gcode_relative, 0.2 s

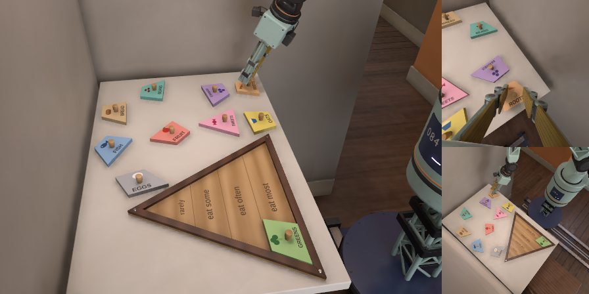R 538 -441 60, 32 -25 -91, -61 -79 0, 44. Camera 787 665 698, -11 -75 -65, -99 14 0

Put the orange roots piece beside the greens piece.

G91 G1 X0.0 Y-0.4 Z-10.5
